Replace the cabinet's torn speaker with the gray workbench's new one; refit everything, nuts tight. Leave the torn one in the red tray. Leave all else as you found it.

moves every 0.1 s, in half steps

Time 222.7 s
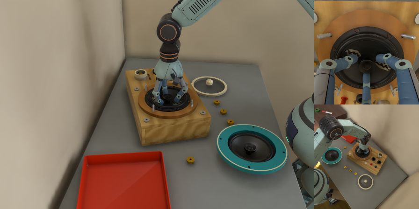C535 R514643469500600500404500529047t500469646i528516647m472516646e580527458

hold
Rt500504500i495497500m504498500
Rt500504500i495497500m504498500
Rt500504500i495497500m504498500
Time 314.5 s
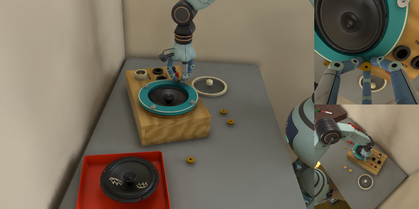C535 R526637488500600500495500600019t500482646i515509646m485509647e590520466

R500498498500610500500
R500498498500610500500
R500498498500610500500
R500498498500608500500
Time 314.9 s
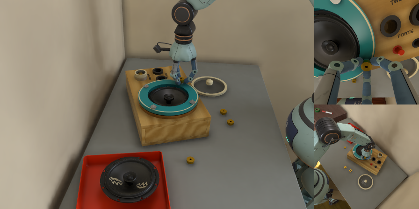C535 R527637488500600500571500570019t500483646i515509647m486509647e590520466

R498498500500608500500
R498498500500610500500m510491494
R498498498502604500500
R498498500502564500500
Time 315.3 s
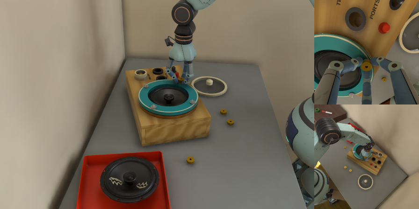C535 R527637488500600500600500497019t500482646i515509647m486509647e590520466

hold
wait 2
Rt500504498i495497497m505495497
Rt500501500i500500501m501500500
Rt500498500i502501500m498501500
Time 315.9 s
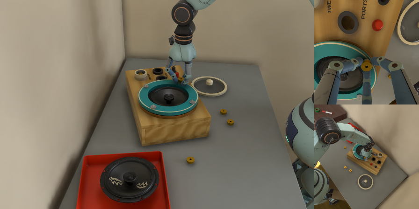C535 R526637488500600500599500487021t500482646i516510647m485510647e590520466

R500496500500496500500t500496500i503502500m497502500
R500484498500492500500t500494500i505502499m494502499
R500470494500482500500
R501464474500456500500
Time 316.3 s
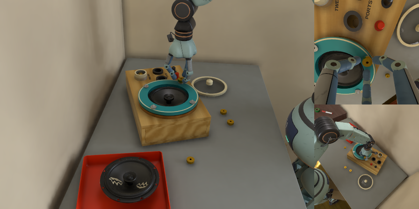C535 R526632487500600500600500499032t500476646i521512647m479512646e591519465

R503466450500430500500
R504474426500412500500
R504482414500402500500
R506488410498398500500
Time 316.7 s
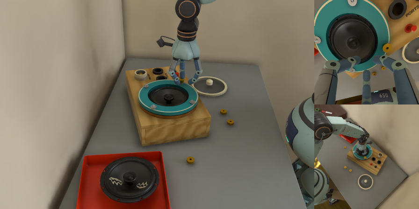C535 R527627471500600501578500563033t500476646i521512647m478513646e596514458

R506490408498394498500
R504494408500394498500
R504498408500396500500
R506502408498396500500
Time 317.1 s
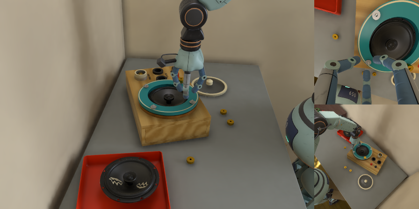C535 R528626450500600501508499600033t500476646i521512647m478513646e597512450

R506508408498396500500
R504518410498396500500
R504528414498396498500
R504546424498396498500
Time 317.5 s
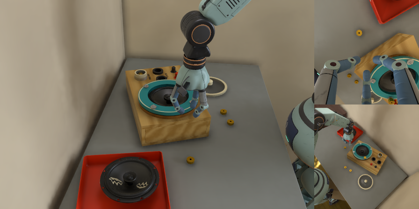C535 R529631430500600500434500575033t500476646i521512647m478513646e596513442

R504562436498396500500
R503574446498394500500
R503580454500396500500
R503582466500400502500
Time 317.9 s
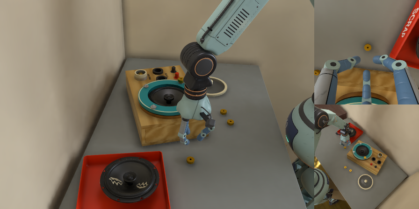C535 R530648419500600501400500506033t500476646i521512647m478513646e587521435

R503578478498406500500
R502562488498426500500
R500540496498452502500
R500520500500474500500
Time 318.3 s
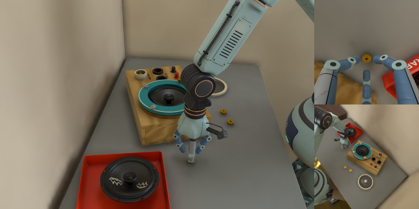C535 R530660417500600500409500458033t500476646i521512647m478513646e580528432

R500506500500492500500
R500500500
hold
R500502500
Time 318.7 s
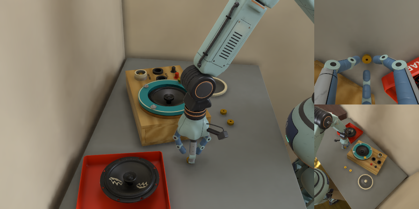C535 R530660417500600500410500457033t500476646i521512647m478513646e579528432

R500512500
R500524500
R500530500
R500526500
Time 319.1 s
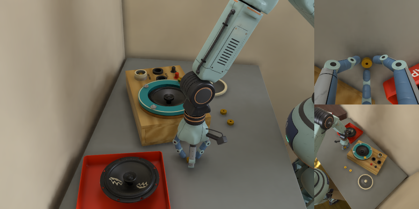C535 R530665416500600500410500457033t500476646i521512647m478513646e577531431

R500514500
hold
hold
Rt500504500i496498500m504498500
R500502500500498500500
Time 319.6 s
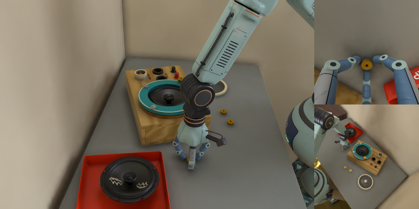C535 R530666416500600500410500457032t500477646i521512646m479512646e576532431

Rt500504500i496498500
Rt500504500i496498500m504498500
Rt500504500i496498500m504498500
R500502500500498500500t500504500i496498500m504498500
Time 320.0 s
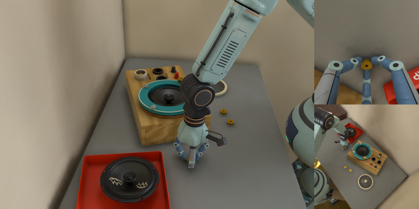C535 R530666416500600500410500456022t500481647i517510647m483510646e576532431

Rt500501500i499500500m500499500
R500500500500498500500t500504498i495497497m504497497
R500486500500494500500t500507496i490494495m509495495
R498468500500484500500t500510495i488492493m512493493
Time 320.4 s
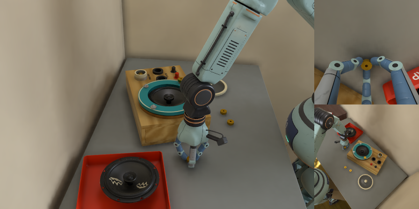C535 R530665416500600500411500454020t500482646i515509646m485509646e577531431

R498444502500458500500t500509496m511494495
R496428504502434500500i489493494
R492422510502422500500
R484422514500418500500
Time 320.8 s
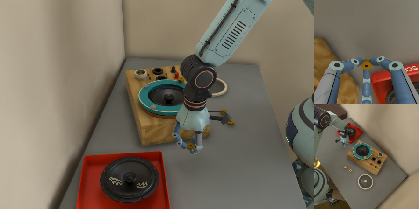C535 R529651418500600500440500420019t500483646i515509646m485509646e584523434

R477426525500418498500
R471430533500418498500
R467436537500416500500
R463440539500418500500
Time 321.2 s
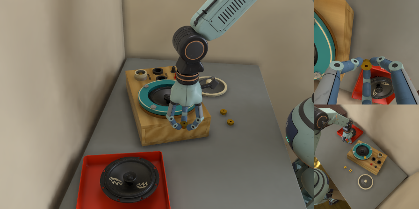C535 R523635424500600500499500400019t500483646i515509646m485509646e589518438

R459450547500420500500
R453464553500418500500
R449480557502416500500
R446490559502418502500
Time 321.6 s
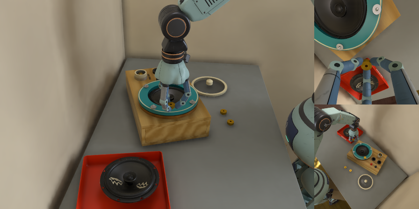C535 R513626436501600500557500418019t500483646i515509646m485509646e587520443

R448498559500420502500
R451502555500426500500i490492495m510493495
R463504543500442500500
R475504527500462502500
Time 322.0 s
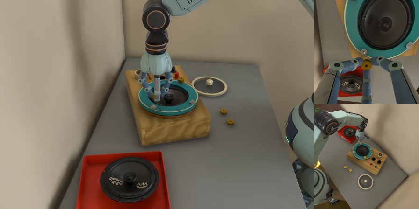C535 R503626447501600499591499459019t500482646i515509646m485509646e580526448

R488502514502480502500
hold
hold
hold
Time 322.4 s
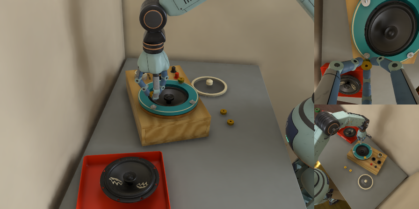C535 R501627449500600500595500468019t500482646i515508646m486509646e579527449

hold
R500512500500492500500
R500524500500484500500
R500530500500484500500
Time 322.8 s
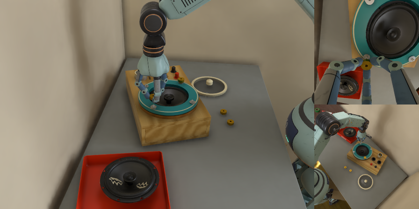C535 R501630449500600500597500475019t500482646i515508646m486509646e578528449

R500530500500488500500
R502520500500494500500
R502510500
R500506500m509492495
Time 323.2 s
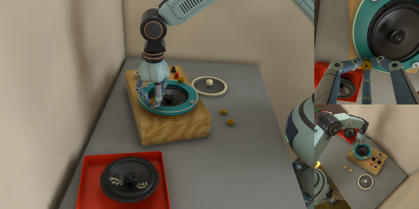C535 R502634449500600500598500479019t500482646i515508646m486509646e577529449

R500506500
hold
R500502500
hold
hold
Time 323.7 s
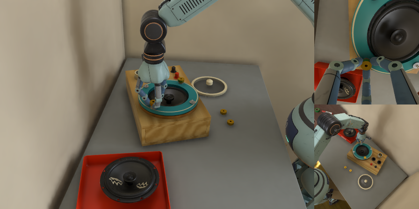C535 R502635449500600500598500479019t500482646i515508646m485508646e577530449

R500502500500504500500
R500502500500512500500
R500504500500524500500
R498504500500540500500
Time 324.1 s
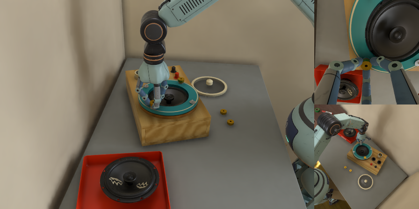C535 R502635449500600500595500469019t500482646i515509646m485508646e577530449

R498504500500570500500
R500502502500598500500
R500502502500612500500
R498502502500614500500
